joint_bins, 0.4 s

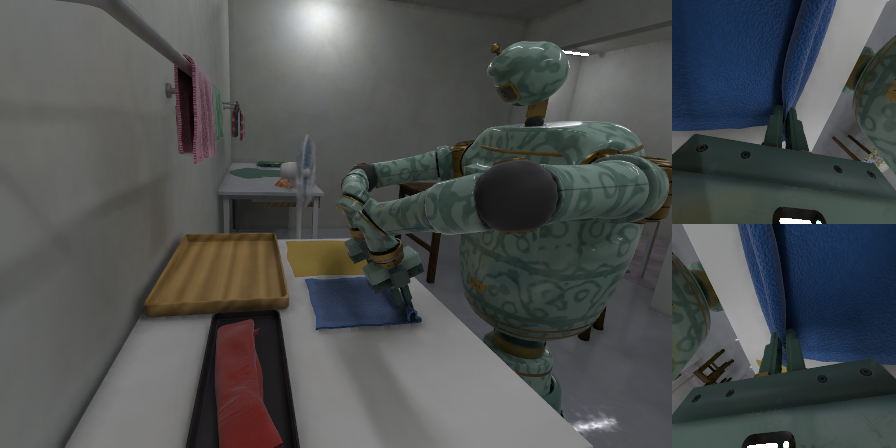R joints 83 28 -89 103 135 -113 22, 373 -91 25, -40 1 -92, 92 1 -40, 8. L joints 101 21 -111 100 139 -90 8, 375 68 25, -40 -1 -92, -92 -1 40, 6. Torso joints 297. Base. Camera 693 702 386, -23 -94 -26, -97 22 6

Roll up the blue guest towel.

127 130 129 135 120 131 130 18 129 130 128 135 117 134 132 16 128 128 128 128
